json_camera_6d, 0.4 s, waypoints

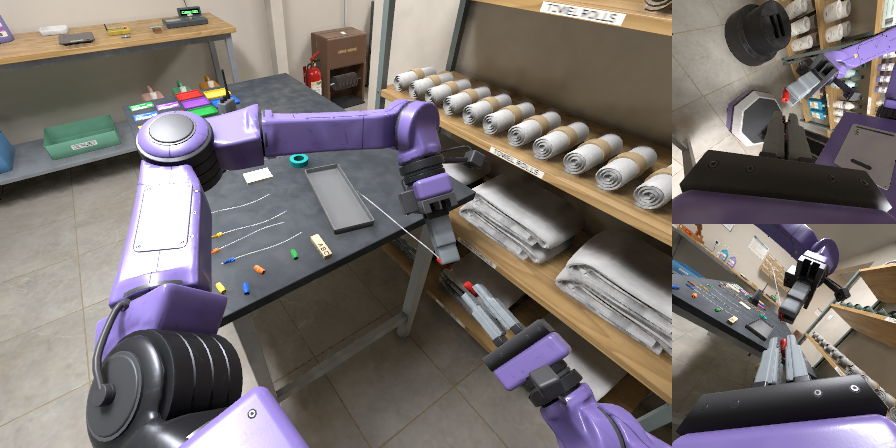R 217 111 502, -45 -69 56, 63 -70 -35, 11. L 175 48 514, 29 96 2, -6 4 -100, 8. Camera 557, 0 -74 -68
{"right": {"position": [0.217, 0.111, 0.502], "rotation": [-0.634, -0.195, -0.749, 0.628, -0.695, -0.350], "gripper": 0.011}, "left": {"position": [0.175, 0.048, 0.514], "rotation": [0.956, -0.283, -0.073, -0.065, 0.038, -0.997], "gripper": 0.008}}

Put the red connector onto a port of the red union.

{"right": {"position": [0.217, 0.111, 0.501], "rotation": [-0.634, -0.194, -0.749, 0.628, -0.695, -0.351], "gripper": 0.005}, "left": {"position": [0.186, 0.056, 0.513], "rotation": [0.951, -0.292, -0.103, -0.098, 0.033, -0.995], "gripper": 0.007}}
